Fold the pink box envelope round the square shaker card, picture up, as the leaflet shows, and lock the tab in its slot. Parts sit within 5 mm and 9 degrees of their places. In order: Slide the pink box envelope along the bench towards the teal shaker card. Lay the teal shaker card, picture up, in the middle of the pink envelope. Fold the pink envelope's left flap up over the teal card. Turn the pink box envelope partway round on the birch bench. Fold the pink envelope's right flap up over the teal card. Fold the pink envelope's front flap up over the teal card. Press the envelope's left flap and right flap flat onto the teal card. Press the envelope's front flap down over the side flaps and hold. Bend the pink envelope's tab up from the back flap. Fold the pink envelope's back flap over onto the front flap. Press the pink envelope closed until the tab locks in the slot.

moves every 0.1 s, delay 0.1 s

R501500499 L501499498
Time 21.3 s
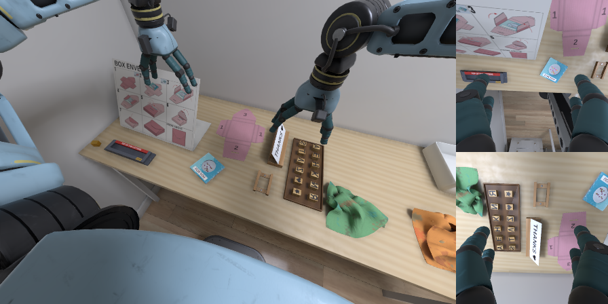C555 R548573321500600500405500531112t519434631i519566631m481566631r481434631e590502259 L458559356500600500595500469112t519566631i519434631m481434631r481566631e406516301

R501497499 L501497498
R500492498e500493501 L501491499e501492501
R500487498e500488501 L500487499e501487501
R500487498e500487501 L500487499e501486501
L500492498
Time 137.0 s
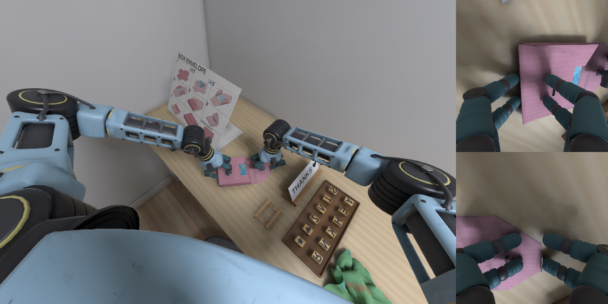C555 R542645334506600501599494510023t519481609i519520609m481520609r481481608e586567277 L493636324534594503594466510034t518525631i519475631m481475631r481525630e407552311

R492502498500500502500
R493502498499500505500m500498500
R494503498t500499502r500498502
R496500498500500505500m500496499
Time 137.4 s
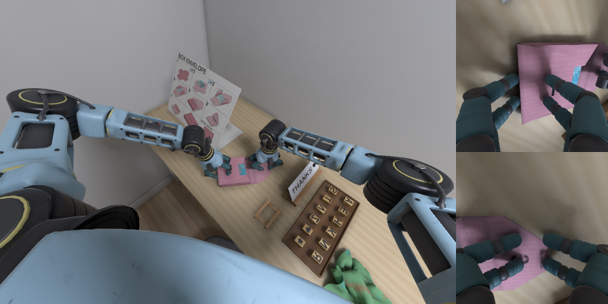C555 R540645334505600501599495510023t519481608i519520609m481522610r481482608e584567277 L493636324534594503594466510035t518525631i519475631m481475631r481525631e407552311

R500493499499500509500
R505486499499500513500
R511483500499500515500t500500499m500498500 Lr500501501
R514485500499500513500t500500499m500500501r500500499 Lr500501501
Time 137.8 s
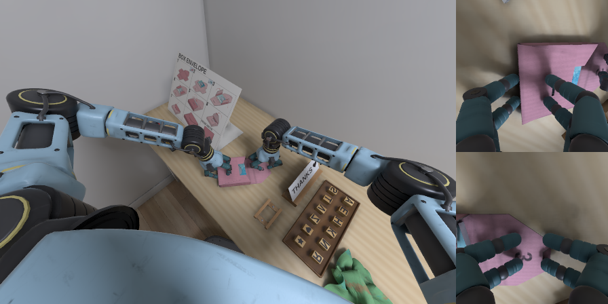C555 R539643333496600499599504510023t519480610i519520609m481519609r481480610e588567276 L494636324534594503594466510035t518525631i519474631m481475631r481525631e407552310

R511491500499500509500m500501500
hold
hold
hold
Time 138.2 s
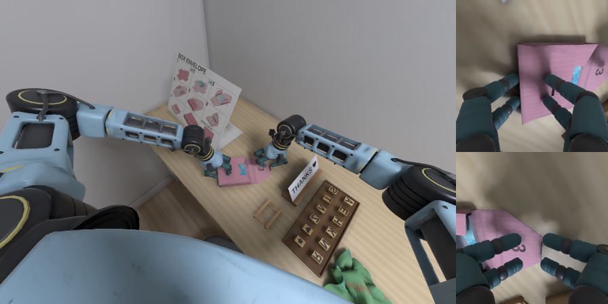C555 R542639334484599498598516510023t519480609i519520609m481519609r481480609e593567273 L493636324534594503594466510035t518525631i519474631m481475631r481525631e406552311

hold
Lr500501500
hold
R500499495500500503500t500493502i500507502m500508502r500493502
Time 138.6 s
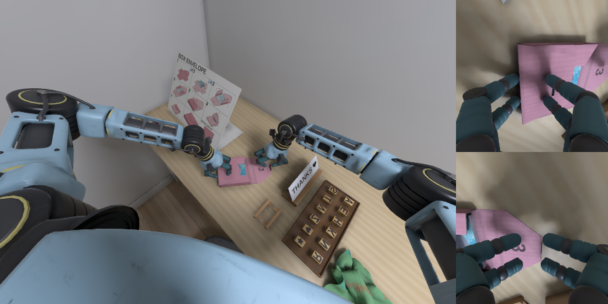C555 R542639334484599498598516510023t519480609i519520609m481519609r481480609e593567273 L493636324534594503594466510035t518525631i519474631m481475631r481525631e407552310

R500497487499500510500
R501497483498501516500
R501501486498501520500
R500506492498500519500
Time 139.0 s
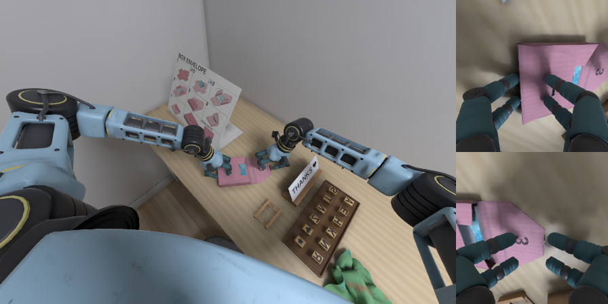C555 R542639330473596497596527510036t519474611i519526610m481526611r481474611e597568270 L493636324534594503594466510035t518525631i519474631m481475631r481525631e407552310

R497511497
R495511499
R493508498
R492503498 L501500500
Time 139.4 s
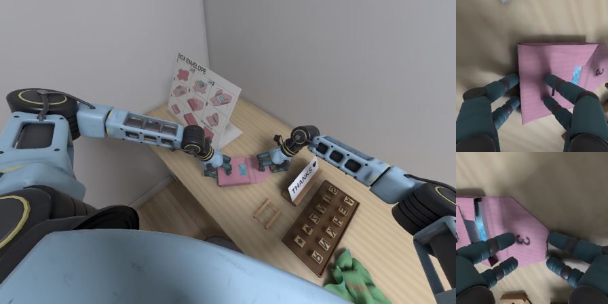C555 R540642329460591496591540509036t519474611i519526611m481526611r481474611e599573266 L493636324534594503594466510035t518525631i519474631m481475631r481526631e407552311

R492501498 L502500500
R492501498 L503500500
Ri500501501
Rm500501501
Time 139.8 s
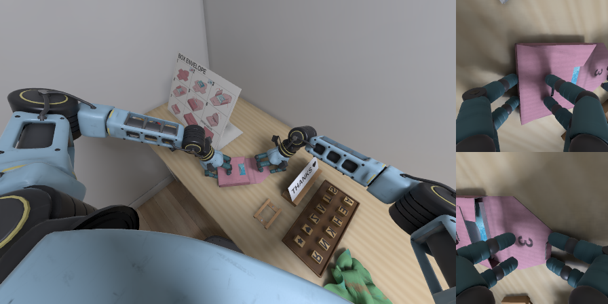C555 R539642329460592496591540509036t519474611i519526610m481526610r481474611e598573267 L494636324534594503594466510036t518525631i519473631m481473631r481526631e407552311

Li500502500
Li500503500m500503500
Lr500499500
hold
R496501499 Li500504499m500504499
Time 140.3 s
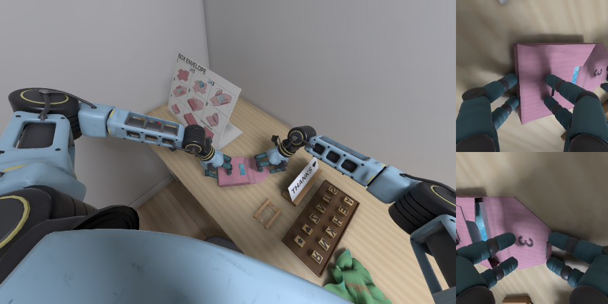C555 R538642329460592496591540509037t519474611i519527611m481527611r481474611e598573267 L494636324533594503594466510036t518525631i519473631m481473632r481526631e407552311

R494501499 Lr500499499
R494500499
R495498498
R495496498 Li500505500m500505499r500499500
R496494498 L502500499
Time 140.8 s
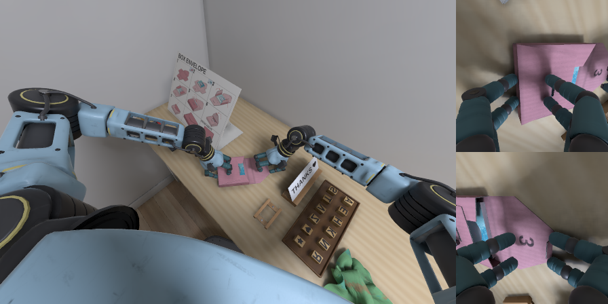C555 R538642329460592496591540509038t519474611i519528612m481528612r481474611e598573267 L494636324533594503594467510036t518525631i519473631m481473631r481525631e407552311

R495490499 Lt500500501i500506500
R495488499 Lm500506499
R493486498m500498499
R492485498i500498498m500498498 Li500507499m500507499
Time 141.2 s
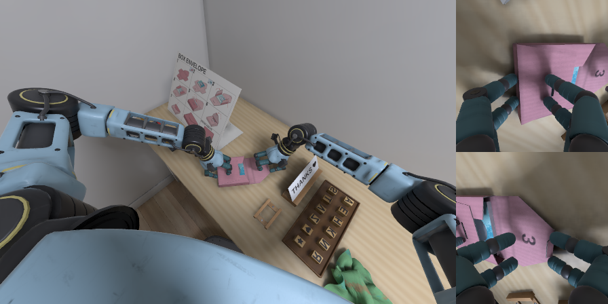C555 R537639329460592496591540509039t519474611i519528612m481528613r481474611e598572267 L494636324533594504594467510036t518525631i519473632m481473631r481525631e407552311

R490485498m500497498
R489485498i500497498 Li500508498
R487486498i500497498m500497498 Lm500508499
R487487497i500498498m500497498 Lt501500500
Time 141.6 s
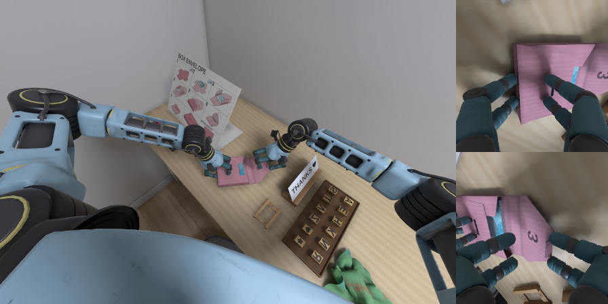C555 R536633328461592496591540509037t519474611i519527611m481527611r481474611e599570267 L493636324533594504594467510036t518525631i519473632m481473631r481525631e407552311

R486488497 Li500509498
R487490497 Lm500509498
R498493499500500502500m500499500
R512497500500500503500m500501501 Li500509498
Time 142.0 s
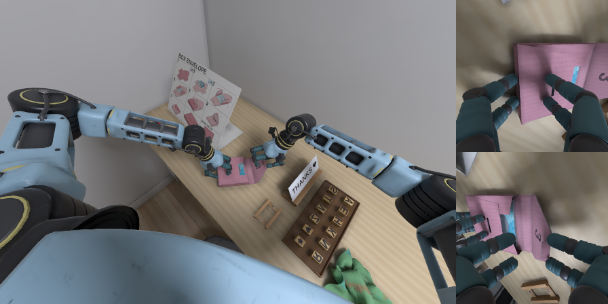C555 R532629328460592496591540509035t519474611i519524609m481525610r481474611e599568268 L494636324533594504594467510036t519526631i519474631m481474631r481525631e407552311

R523508501500500504500i500502502m500502501
R526520501i500502502 Lt499498499
R520529501499500503500 Li500504499
R512532500499500503500 Li500502499m500502499
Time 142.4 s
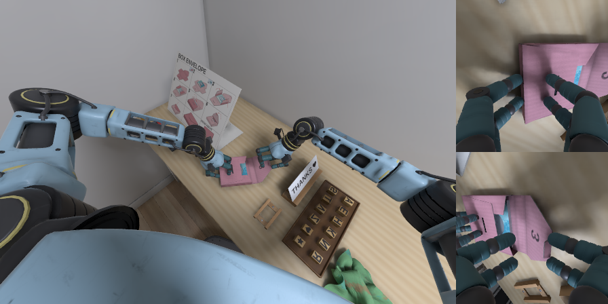C555 R538632328457590496590543509036t519474611i519526610m481526611r481474611e601570266 L494636324534594504594466510030t519526631i519480630m481480630r481525631e407552311

R505524500 Li500501500m500501500
Li500499500m500499500
Lm500498501
Li500498501m500497501r500499501
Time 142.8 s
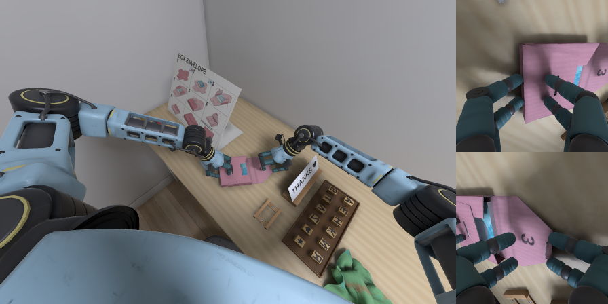C555 R541640329455589495589545509037t519474611i519527611m481527611r481474611e600573265 L494636324534594504594466510030t518525631i519479630m481479630r481525631e407552311

Li500497501m500497501
Li500497501m500497501
Li500497500
Li500498500m500498500
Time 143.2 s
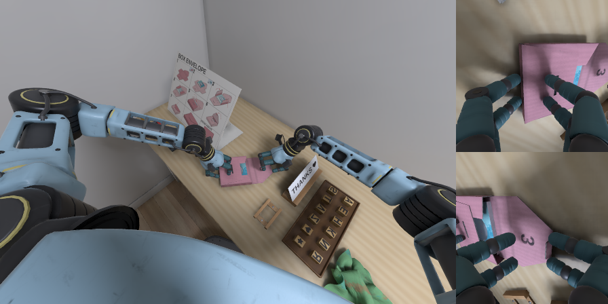C555 R541640329455589495589545509037t519474611i519527611m481527611r481474611e599573265 L494636324534594503594466510032t518525631i519477631m481476631r481525631e407552311

hold
R503499499
R508498500 Lr500501500
R511499500
R511502500
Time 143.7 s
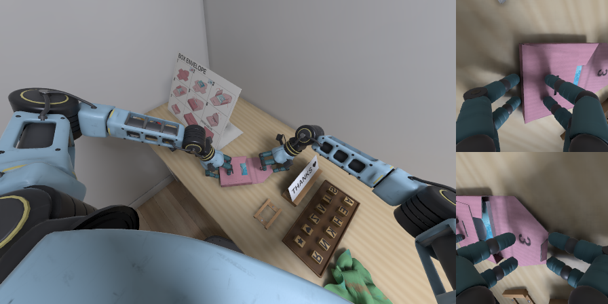C555 R542640329455589495589545509037t519474611i519527611m481527611r481474611e600573265 L494636324534594503594466510033t518525631i519475631m481475631r481525631e407552311

R508504500
hold
hold
hold
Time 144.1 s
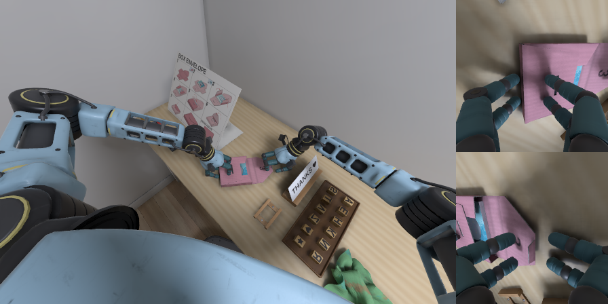C555 R544641329455589495589545509037t519474611i519527611m481527611r481474611e600573264 L494636324534594503594466510033t518525631i519475631m481475631r481525631e407552311

R499499499 Lr500500499
R488499498501500501500
R476499496501499502500
R467499495500499503500 Lt500501501
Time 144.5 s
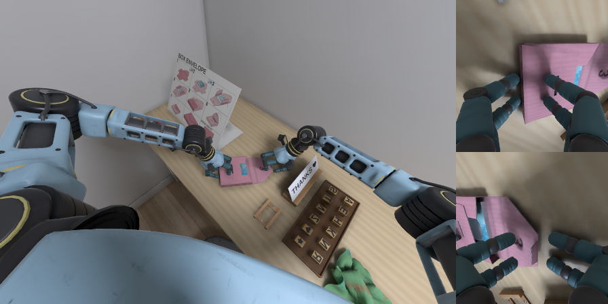C555 R542641329454589496588546509037t519474611i519527611m481527611r481474611e600574264 L494636324534594504594466510033t518524631i519475631m481475631r481525631e407552311

R464497495500500503500 Lr500500501
R466491495500500503500
R469484495500500503500
R475478496500500504500 Lt501501500
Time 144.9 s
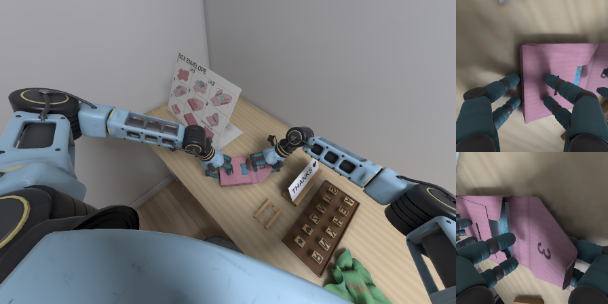C555 R532640328452588495587548509037t519474611i519527611m481527611r481474611e597575266 L494636324534594504594466510034t518525631i519475631m481475631r481525631e407552311

R478475496499500506500
R477472496499500510500
R474471496498500514500 L500501499500499500500
R470475496498500518500 L500500499500499497500t499499500
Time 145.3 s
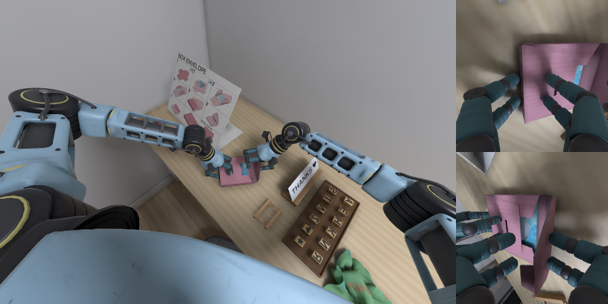C555 R522631327445583495583555509037t519474611i519527611m481527611r481474611e596574267 L494636324534594503594466510035t519526631i519475631m481475631r481525631e407552311

R468481495498500521500 L499499499501500494500
R473496496498500519500 L498498499502500490500
R482510497499500513500 L497498499502500488500
R494519498500500502500
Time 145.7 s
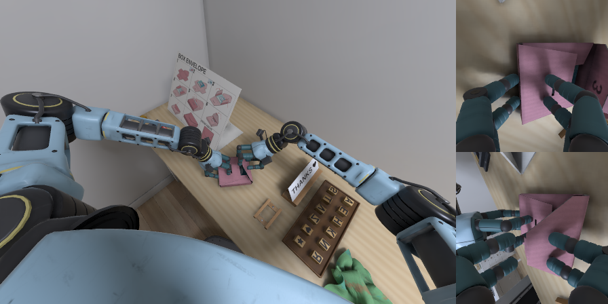C555 R512626326428569493569572507037t519474611i519527611m481527611r481474611e594578266 L494636324541591505591459510034t518525631i519475631m481475631r481525631e404553309

R503520499501500493500 L499499499501500495500
R514515501501500491500 L501499499500500498500
R522509501501500493500
R526506502501500495500
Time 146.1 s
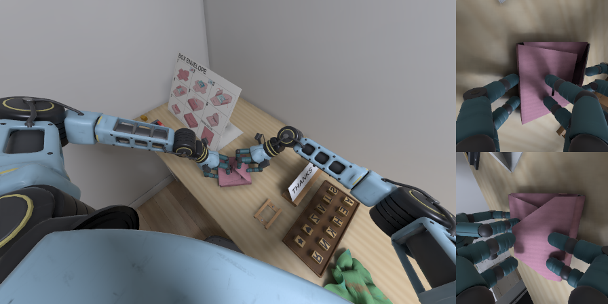C555 R514631326432573493572569508036t519474611i519526610m481526610r481474611e593580267 L494636324547588505588453509034t518525631i519474631m481474631r481525631e401553306

R527506502
R525509501500500498500
R521512501
R514515500500500500500
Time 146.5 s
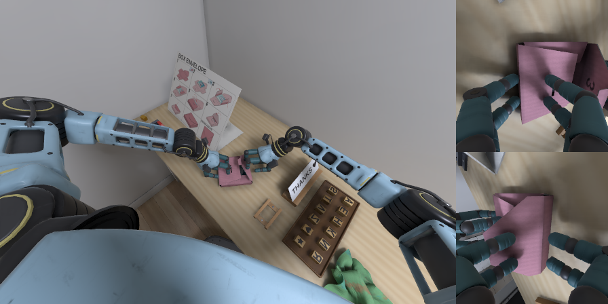C555 R523634327434575493575566508037t519474611i519527611m481526611r481474611e596579265 L494636324547588505588453510034t518525631i519474631m481474631r481525631e401553306

R508515500500500501500
R504511499
hold
hold
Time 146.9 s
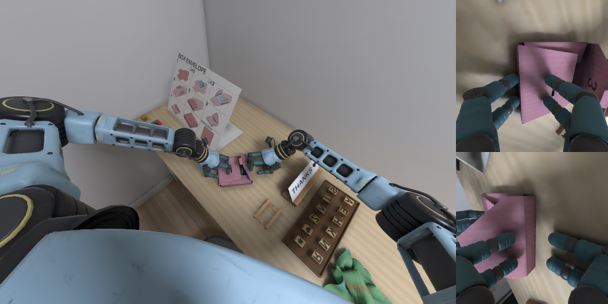C555 R525639327434574493574567508037t519474611i519527611m481526611r481474611e595580264 L494636324547588505588453510034t518525631i519474631m481474631r481525631e401553306

hold
Rt500499500
hold
hold
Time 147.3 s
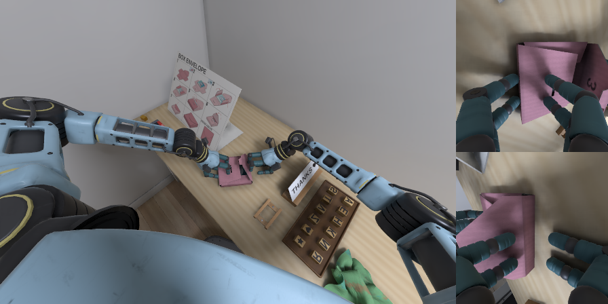C555 R525639327434575493574567508037t519473611i519527611m481526611r481474611e595581264 L494636324547588505588453510034t518525631i519474631m481474631r481525631e401553306

hold
R499499500
hold
hold
hold
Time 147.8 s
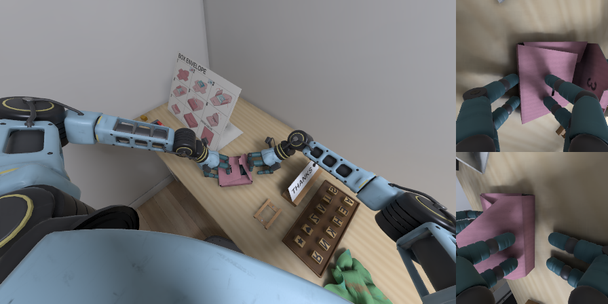C555 R525639327434575493574567508037t519473611i519527611m481526611r481474611e595581264 L494636324547588505588453510034t518525631i519474631m481474631r481525631e401553306

hold
R495498498
R489498498 Li500501500
R484497497501500496500 L499499498500500498500
R483498497501500492500 L498499498501500496500
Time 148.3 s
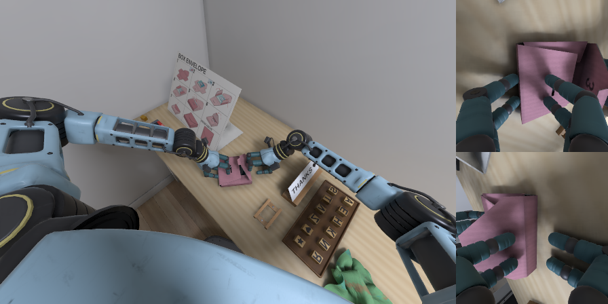C555 R524639327434575493574567508037t519473611i519527611m481526611r481474611e595581264 L494636324547588505588453510034t518525631i519474631m481474631r481525631e401553306

R486499497501500491500t499499500e495490510 L497498498501500493500m500501500
R488500497 L497497498501500490500
R491502498r500499501 L497497499501500488500i500502500
R493501498t500499500 L497497499502500486500
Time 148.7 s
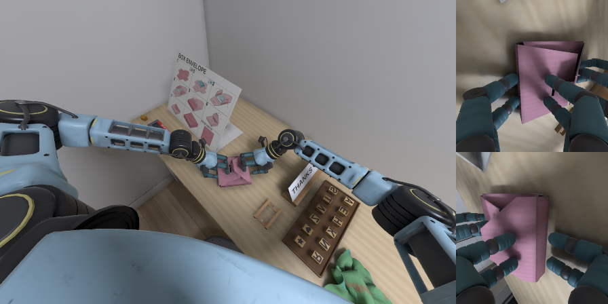C555 R519638326440580494579560509037t518474611i519527611m481526611r481474611e593578267 L493635324553585506584447509035t518525631i519474631m481474631r481525631e398553303

R495501498500500501500 L497498498502500486500
L498498499502500488500m500502500
R498500499 L499498499501500492500
R499500499r500498501 Li500503499m500502499
